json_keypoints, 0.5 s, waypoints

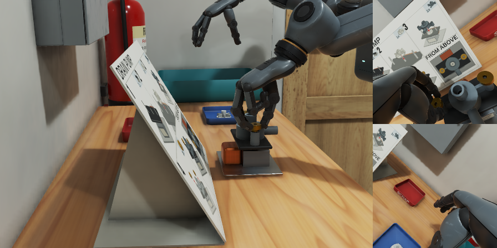R 530 -191 233, 0 0 -100, 100 0 0, 96, tips 17 -13 122, 29 106 123, 6 107 125, -18 107 121. L 569 255 109, 0 1 -100, -100 2 0, 17, tips 17 -30 123, 25 -64 124, 6 -63 123, -14 -42 56. Camera 858 1060 341, -18 -95 -27, -98 19 -2
{"right": {"points": [530.3, -190.4, 353.2, 472.0, -190.7, 233.4, 588.0, -190.6, 233.1], "thumb": [16.9, -12.7, 121.9], "index": [29.1, 106.0, 123.5], "middle": [5.6, 107.0, 124.6], "ring": [-18.0, 106.8, 121.1]}, "left": {"points": [569.0, 253.9, 229.2, 550.0, 254.9, 109.3, 587.2, 254.2, 109.1], "thumb": [17.3, -29.7, 123.0], "index": [25.0, -63.5, 124.2], "middle": [5.6, -63.2, 123.4], "ring": [-13.5, -42.4, 56.5]}}

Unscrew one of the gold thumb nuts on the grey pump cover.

{"right": {"points": [530.0, -190.6, 353.2, 472.0, -190.5, 233.2, 588.0, -190.8, 233.2]}, "left": {"points": [572.9, 255.9, 227.2, 568.1, 245.6, 107.2, 577.7, 266.0, 107.2], "thumb": [19.8, -46.8, 117.6], "index": [24.0, -56.1, 122.0], "middle": [5.6, -57.7, 121.6], "ring": [-13.4, -42.1, 56.7]}}
